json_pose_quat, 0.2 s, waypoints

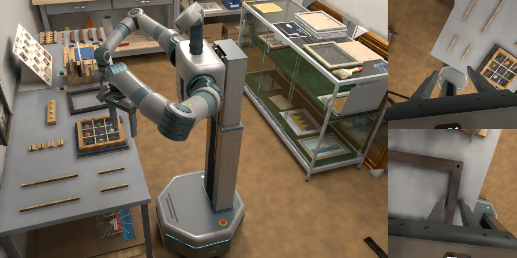R 463 -426 20, 0 0 -100, -100 -9 0, 42. L 436 265 283, 0 0 -100, 64 -77 0, 90. Base. Camera 503 1409 1190, -24 -74 -63, -96 29 2
{"right": {"position": [0.463, -0.426, 0.020], "rotation": [0.002, -0.738, 0.674, -0.001], "gripper": 0.042}, "left": {"position": [0.436, 0.265, 0.283], "rotation": [0.001, -0.940, -0.341, -0.002], "gripper": 0.090}, "base": [0.000, 0.000, 0.000]}

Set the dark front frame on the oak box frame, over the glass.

{"right": {"gripper": 0.000}}
